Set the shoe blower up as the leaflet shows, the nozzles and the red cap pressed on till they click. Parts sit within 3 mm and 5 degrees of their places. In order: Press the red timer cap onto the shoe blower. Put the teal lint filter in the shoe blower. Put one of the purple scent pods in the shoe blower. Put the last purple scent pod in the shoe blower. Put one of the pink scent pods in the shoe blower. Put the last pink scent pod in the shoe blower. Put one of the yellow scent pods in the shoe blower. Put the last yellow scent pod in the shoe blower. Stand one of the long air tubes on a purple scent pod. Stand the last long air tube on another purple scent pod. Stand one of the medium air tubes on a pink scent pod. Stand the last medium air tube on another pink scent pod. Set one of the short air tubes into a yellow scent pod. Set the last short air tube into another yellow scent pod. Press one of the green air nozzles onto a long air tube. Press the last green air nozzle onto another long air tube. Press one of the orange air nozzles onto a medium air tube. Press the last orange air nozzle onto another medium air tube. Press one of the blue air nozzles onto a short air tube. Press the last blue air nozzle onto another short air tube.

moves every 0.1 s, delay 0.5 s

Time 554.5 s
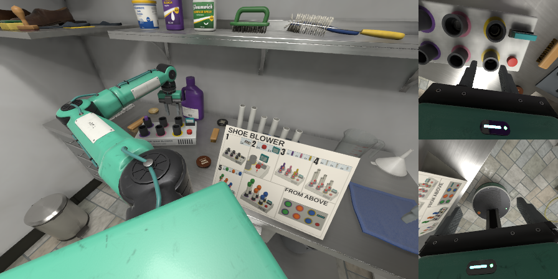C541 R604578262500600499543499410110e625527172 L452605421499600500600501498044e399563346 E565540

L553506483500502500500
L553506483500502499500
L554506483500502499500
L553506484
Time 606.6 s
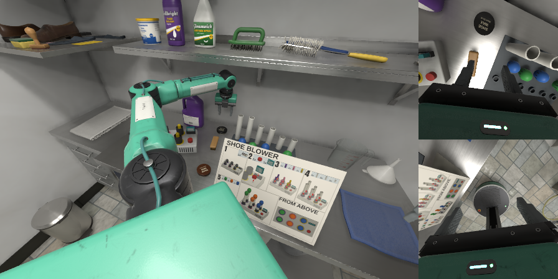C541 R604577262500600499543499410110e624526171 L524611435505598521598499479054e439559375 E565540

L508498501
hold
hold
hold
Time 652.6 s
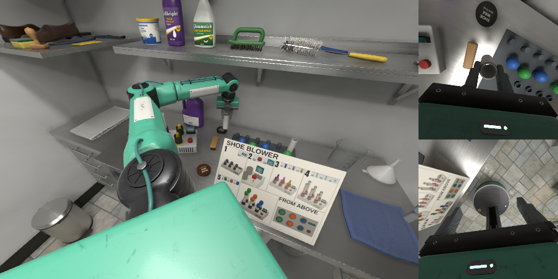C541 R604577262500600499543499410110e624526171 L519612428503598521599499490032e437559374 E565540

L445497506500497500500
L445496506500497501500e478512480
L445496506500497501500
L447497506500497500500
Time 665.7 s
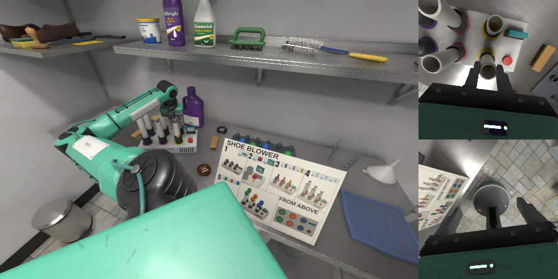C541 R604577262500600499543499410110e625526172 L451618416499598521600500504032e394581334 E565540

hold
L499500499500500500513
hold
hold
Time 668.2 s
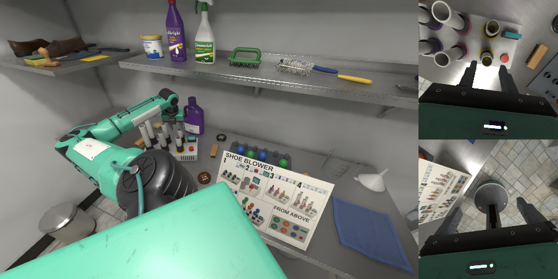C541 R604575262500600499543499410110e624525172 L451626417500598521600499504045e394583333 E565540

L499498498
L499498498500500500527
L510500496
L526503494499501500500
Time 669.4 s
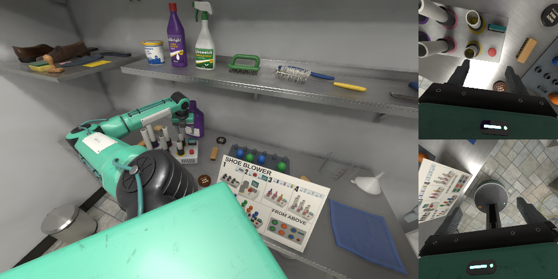C541 R604577262500600499543499410110e625526172 L470630414500598519600500502072e401581344 E565540

L551507490498501500500
L551508490498501500500e544467533
L552508490498502499500
L552508489498502499500
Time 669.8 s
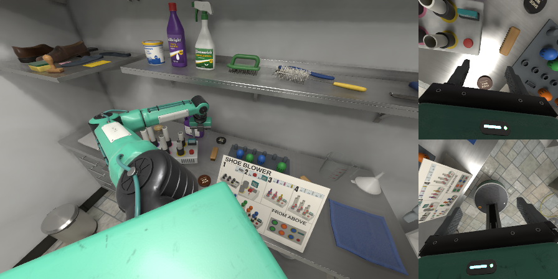C541 R604577262500600499543499410110e625526172 L490634411500599516600500501072e410577355 E565540

L553507490498502499500
L552507490e555487520
L552507490499501500500e556493516
L552508490498501500500e558495512
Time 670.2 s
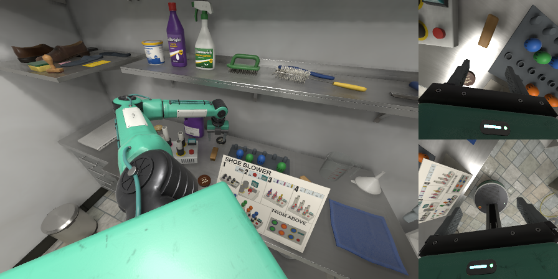C541 R604577262500600499543499410110e624526172 L512638407499599514600501499072e426566369 E565540

L552508490498502500500e557494508
L551507491498502500500
L552507490
L552509490499501499500
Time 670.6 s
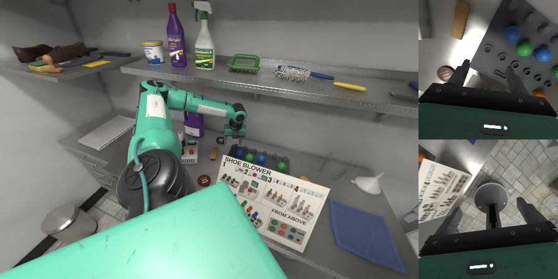C541 R604577262500600499543499410110e624526172 L535642404500599511600500496072e448558378 E565540

L552511490499502499500
L550513491498502499500
L550516491498502500500e556512487
L549518491e558513483
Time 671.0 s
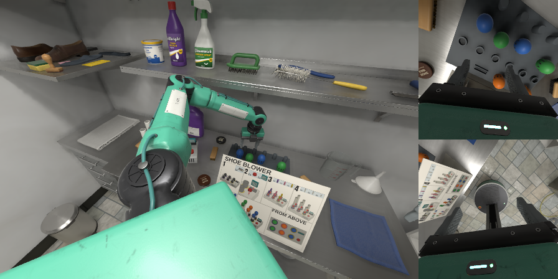C541 R604576262500600499543499410110e624525171 L557645400500600508600501494072e472555382 E565540

L548519490499501499500
L544521491499501499500
L535518493499502500500
L527513494499502500500
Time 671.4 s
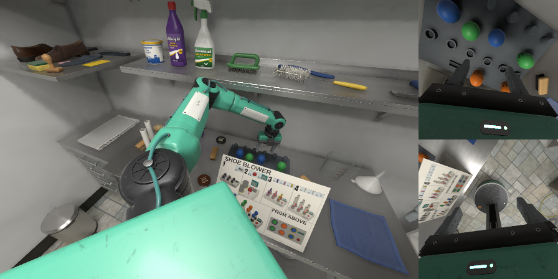C541 R603576262500600499543499410110e624525172 L580650397500600505600500492072e495558380 E565540

L515507497499501499500
L505502498
hold
hold
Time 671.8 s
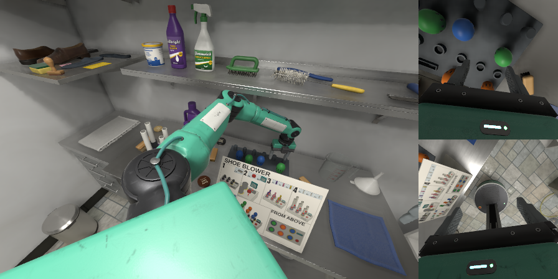C541 R603579262500600499543499410110e624527172 L600662394500600502599500490072e517568373 E565540

hold
hold
L500509499
L501521499
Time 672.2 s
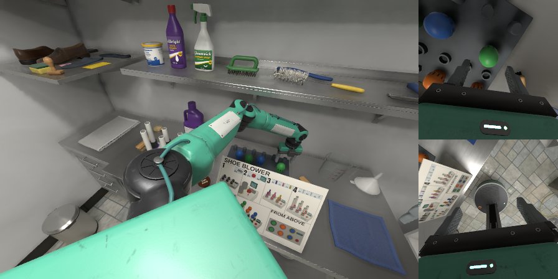C541 R603579262500600499543499410110e623527172 L608666393500600500599500488072e526573368 E565540

L501530498
L500532498
L499528499
L498519499
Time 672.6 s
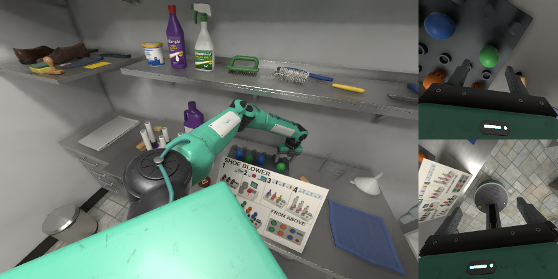C541 R603578262500600499543499410110e624527172 L608666393500600501599500488072e526573368 E565540

L499508498
hold
L499498499
hold
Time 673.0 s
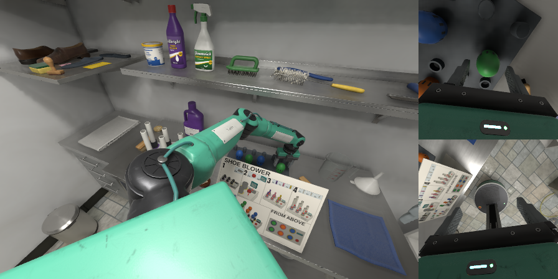C541 R603579262500600499543499410110e624527172 L609678393500600500599500488072e530582363 E565540

L499498499500500500460
L499498498500500500460
L499498498501500500460
L499498498501500500460
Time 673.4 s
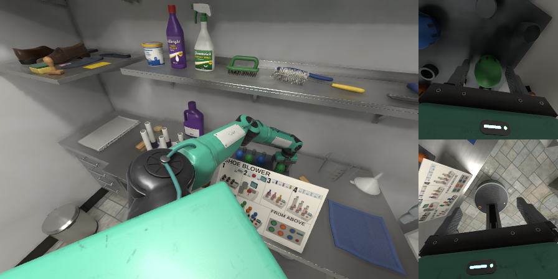C541 R603579262500600499543499410110e624527172 L609683393500600500599500488072e531586361 E565540

L499496499500500500490
L499482499500500500490
L496466499500499500490
L483457502
L469457504e466468526
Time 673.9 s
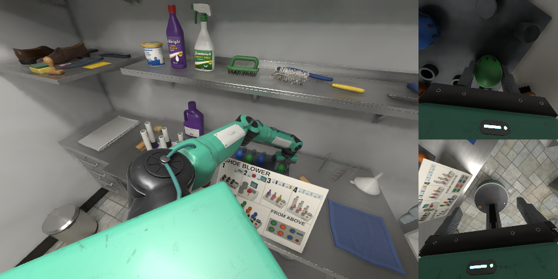C541 R603579262500600499543499410110e624527172 L609683393500600501599500488048e531586361 E565540

L457464507499499500500
L451473509
L447480510500499501500
L447483509500498501500
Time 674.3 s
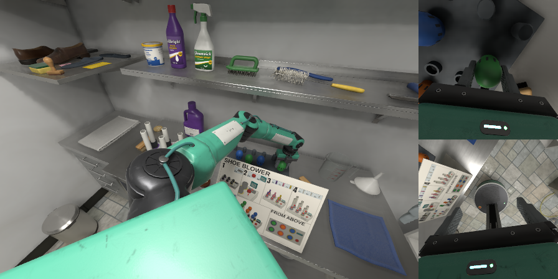C541 R603579262500600499543499410110e623527172 L608677393500600501599500489048e528581364 E565540

L446485509e453489512
R500499498 L446486510e451488508
L445486510499499500500
L445486510
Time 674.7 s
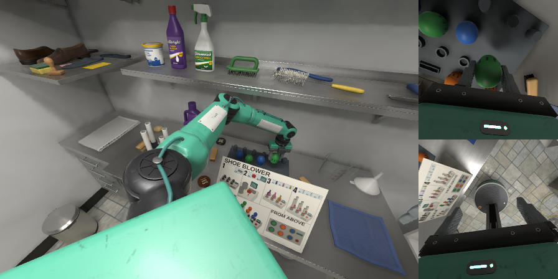C541 R603579262500600499543499410110e624527172 L593662396501600501599499490048e509569376 E565540

L445487509500499501500
L447485509500499501500
L447486510
L447486510500498500500
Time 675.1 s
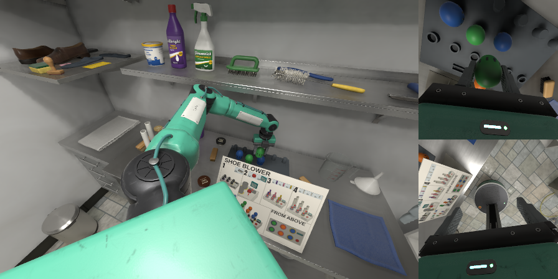C541 R603579262500600499543499410110e624527172 L570656401500600501600500491048e486563382 E565540

L446486510
L446486509
L447486509500499501500e457503484
L447486510e460505482
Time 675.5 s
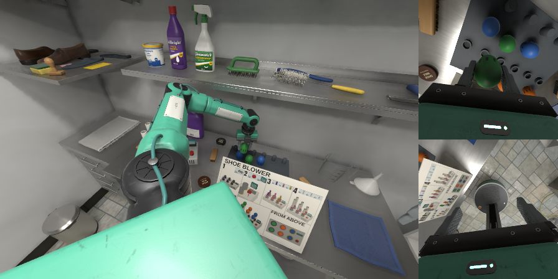C541 R604580262500600499543499410110e624527172 L547651405500600501600500493048e464562381 E565540

L446486510500499500500e460505480
L447486510500499500500e463506478
L447486510e466505479
L447486510500499500500e468504478
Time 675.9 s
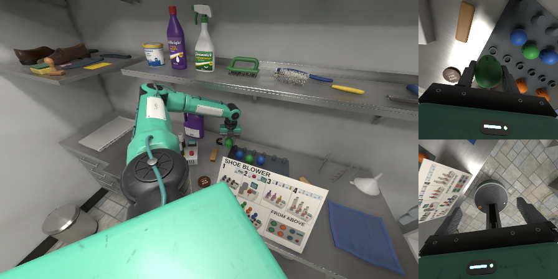C541 R604580262500600499543499410110e625527172 L524646410500600501600500495048e442561376 E565540

L446487509500498501500e471503478
L447486510e474502479
L448486510500499500500e477503479
L446486510500499500500
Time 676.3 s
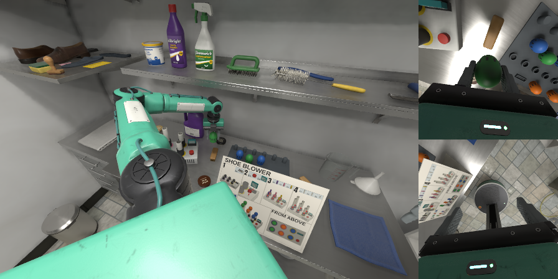C541 R604578262500600499543499410110e624527172 L501639414500600501600500496048e424562367 E565540

L447486510
L446487510501499501500
L447486510
L446486510500498500500e488501486
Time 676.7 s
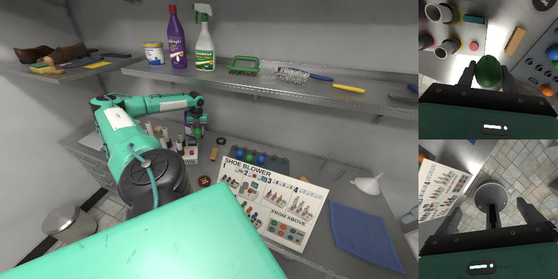C541 R604578262500600499543499410110e625527172 L479634419500600501600500498048e410563357 E565540

L446486510e491502489
L446486510e493502491
L447486510501499501500
L447487509
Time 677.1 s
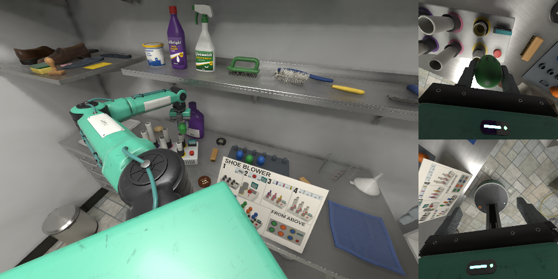C541 R604579262500600499543499410110e625527172 L456630424500600501600500499048e402565348 E565540

L449486509501499501500
L451487509
L460489507500498500500
L471492505
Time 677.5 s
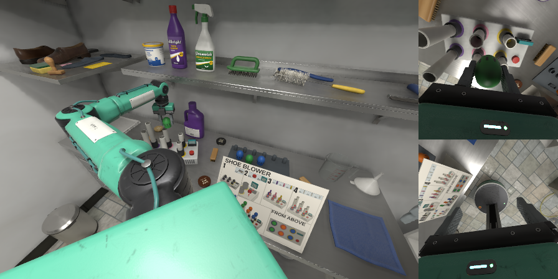C541 R604579262500600499543499410110e625527172 L433624429500600500600500501048e397565342 E565540

L485495502
L495497499
hold
hold
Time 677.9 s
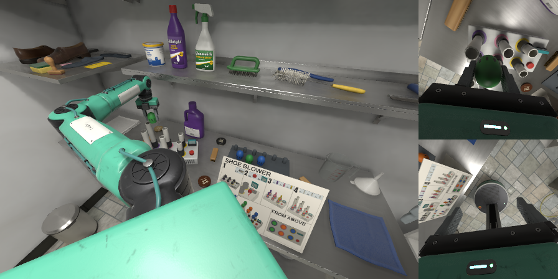C541 R604579262500600499543499410110e625527172 L411618433500600501600500503048e396563341 E565540

Re499504502 L500508499e501508502
L500517499e502510503
L500518499e502509503
L499514499
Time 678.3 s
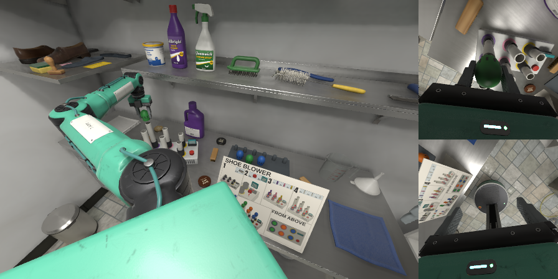C541 R604579262500600499543499410110e625527172 L403616434500600501600500504048e396562341 E565540

L499514498
L500513498
L499515498
L498516499
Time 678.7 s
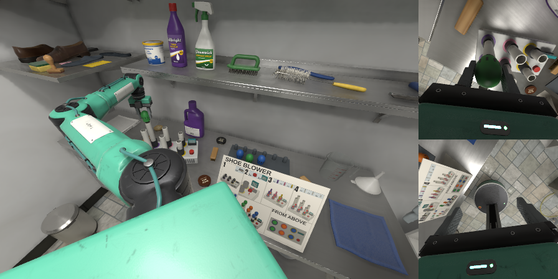C541 R604577262500600499543499410110e625526172 L403618435500600501600500504048e396562341 E565540

L498516499
L498513500
hold
hold
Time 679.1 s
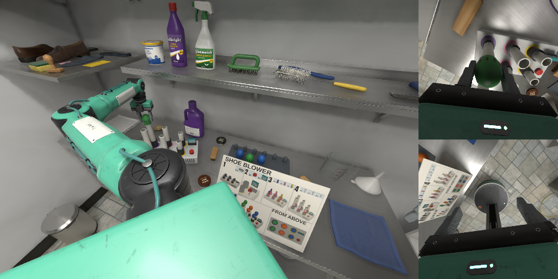C541 R604577262500600499543499410110e625526172 L403624435500600501600500504048e396564342 E565540

L498506499
L498501499499500500514
L498500499
hold
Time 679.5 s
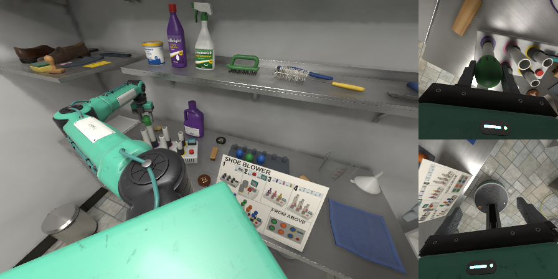C540 R604577263500600499543500410110e624526174 L403625436500600502600500504048e396565343 E565540

L500496497
L501493496
L500480497
L500466499
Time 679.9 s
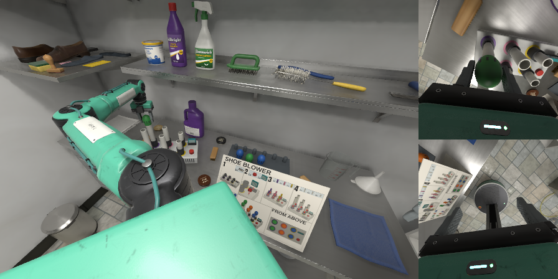C541 R604577263500600499543499410110e625526172 L403625435500600501600500504062e396564342 E565540

L499459499500499500500
L503460498500498500509
L519472492500497500500
L538487486500497500500
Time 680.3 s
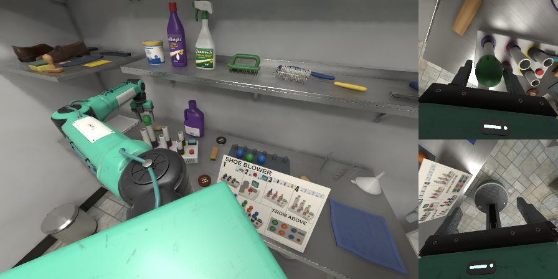C541 R604576262500600499543499410110e625526172 L403624434500600501600500504062e396564341 E565540

Re500500503 L548502482500497500500e498506497
L551512482499497500500
L551517483499497500500
L551519484500497499500
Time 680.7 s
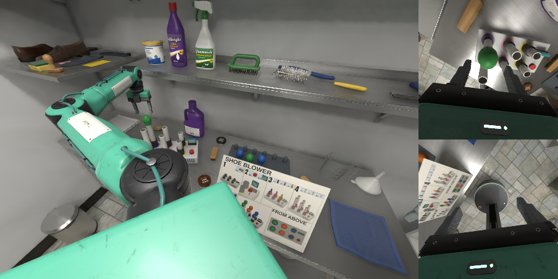C541 R604577262500600499543499410110e625526172 L404607434500600501600500506071e396559341 E565540

L551520484500497499500
L551520484500497499500e509504512
L551519485500497500500e511505514
L551519487500497500500e514505517
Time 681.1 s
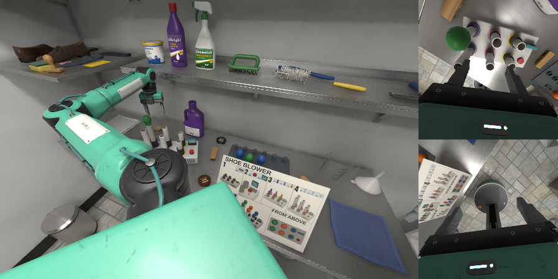C541 R604577262500600499543499410110e625526172 L425609428499600500599501511071e395560340 E565540

L551519487500497499500
L551519488500497499500
L551520488500497500500
L551519489500497500500
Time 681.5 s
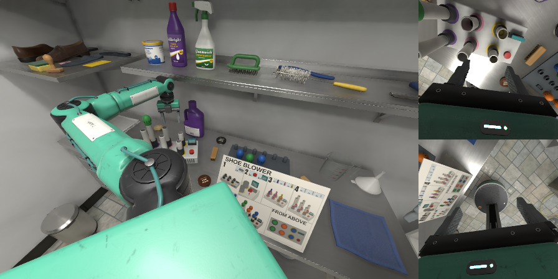C541 R604577262500600499543499410110e625526172 L447618422499600501599501515071e397561342 E565540

L551519490500497499500e529500526
L551519491500497499500e533502527
L552519491500497500500
L552519492500497500500
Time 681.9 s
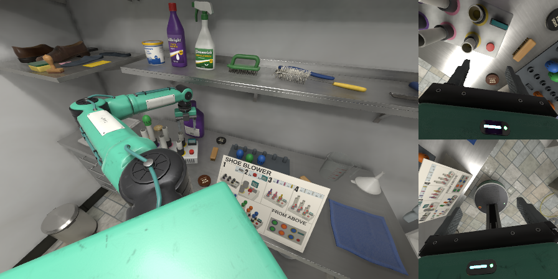C541 R604577262500600499543499410110e625526172 L472629417499600501598501521071e406562353 E565540

L551519493500497499500
L551518493500497499500
L551519494500497500500
L552519494501498500500
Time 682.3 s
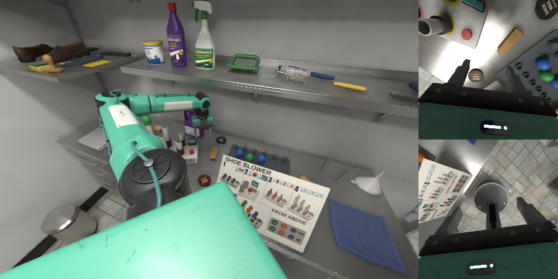C541 R604577262500600499543499410110e624526172 L492636414499600501597501524071e415562361 E565540

L552519495501497499500
L552519496500497499500e554503515
L552518497500497500500e558503512
L552518498501497500500e558505508
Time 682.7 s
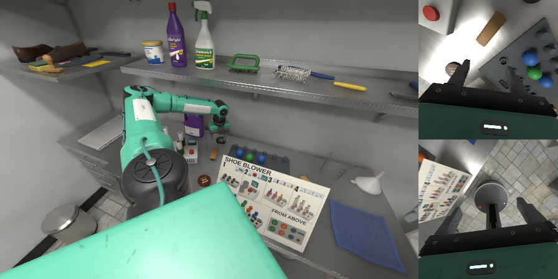C541 R604577262500600499543499410110e624526172 L514645412499600500596501529071e432561372 E565540

L551518498501497500500e559509505
L547517498501497499500e553510501
L538513499501497499500
L527509499500497499500
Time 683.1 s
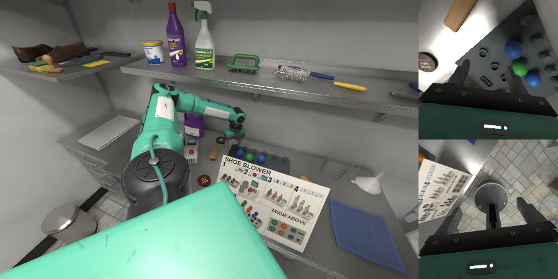C541 R604577262500600499543499410110e624526172 L537654411499600500594501533071e454562380 E565540

L514505499
hold
L499498499
hold
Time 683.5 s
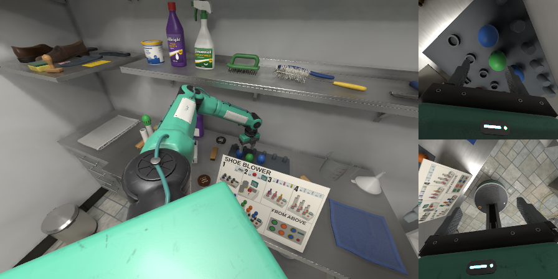C541 R604577262500600499543499410110e624526171 L558662411499600501593500537071e477565382 E565540

hold
hold
L500509498
L500521498
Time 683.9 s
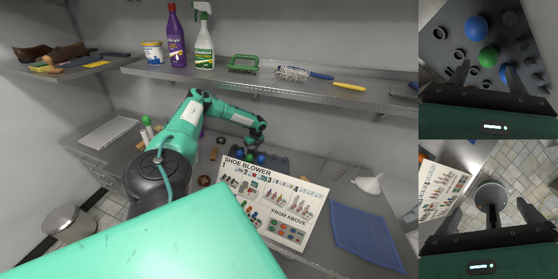C541 R603577262500600499543499410110e624526172 L564665411500600500592500539071e485568381 E565540

L499530498
L499532498
L499528498e516514496
L500519498
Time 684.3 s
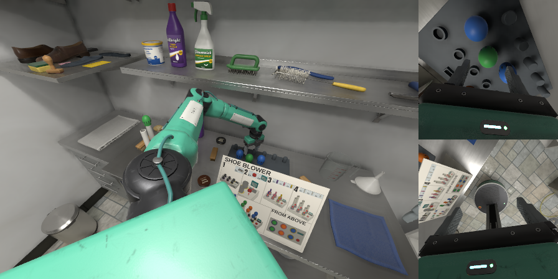C541 R604577262500600499543499410110e624526172 L564665411500600501592500539071e485568381 E565540

L500508499501500500500
L499502498
hold
hold
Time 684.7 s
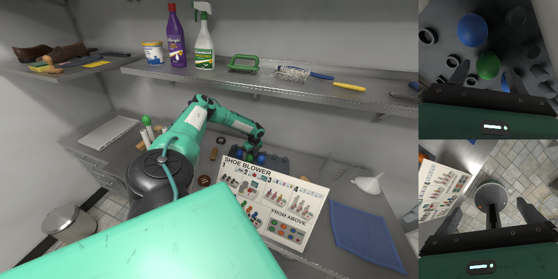C541 R604577262500600499543499410110e624526172 L564678410500600500592500539071e489573380 E565540

L499498499500500500460
L499498499500500500460
L500498499500500500460
L500498499500500500460
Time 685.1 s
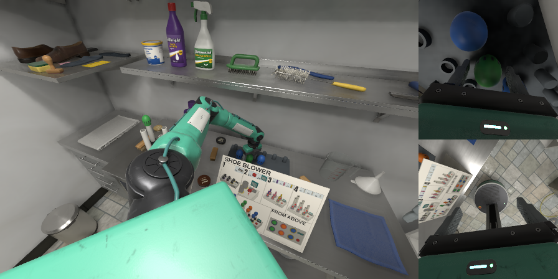C541 R603577262500600499543499410110e624526172 L564682411500600501592500539071e492575380 E565540

L499496498500500500490
L499481498500501500490
L498464499500503500490
L493451499500503500500
L485447499500503500500e474475505
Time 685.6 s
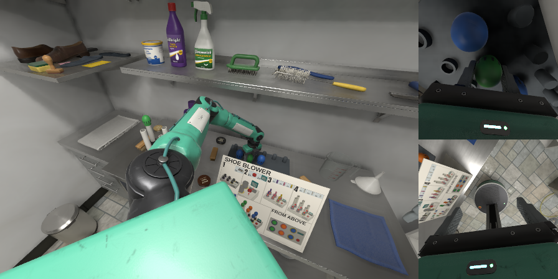C541 R604577262500600499543499410110e624526172 L564682411500600501592500539049e492575380 E565540

L474449499500503500500
L464455499500503501500
L455464499500503501500
L450472500499503500500
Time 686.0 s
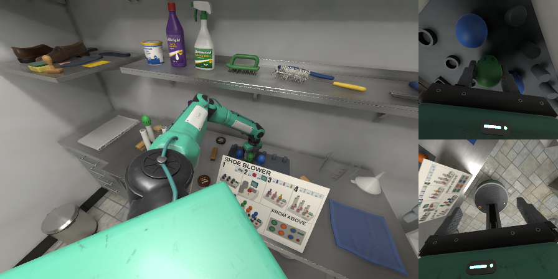C541 R603577262500600499543499410110e624526171 L564674411500600501593500537048e489572380 E565540

L446479500499503500500
L444483500500503500500
L444485499500503500500
L444486499500503501500
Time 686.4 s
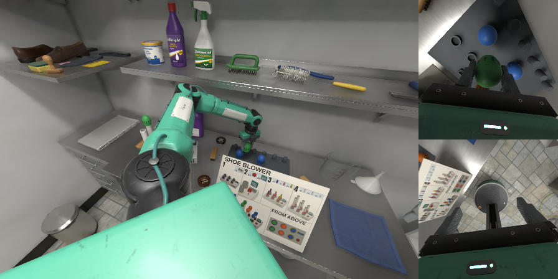C541 R603577262500600499543499410110e624526172 L553654411500600501594500533048e472562382 E565540

L444486500500503501500
L444486500500503500500e456504477
L444486500500503500500e457506475
L444486500500503500500e460506474
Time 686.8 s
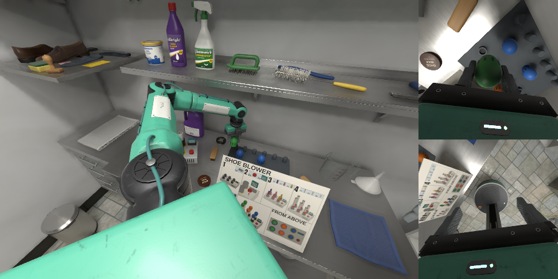C541 R604577262500600499543499410110e624526171 L531644411500600501596499529048e448560378 E565540

L444486500500503500500e462505472
L444486500500503501500e466505472
L444486500500503501500
L444486500500503500500
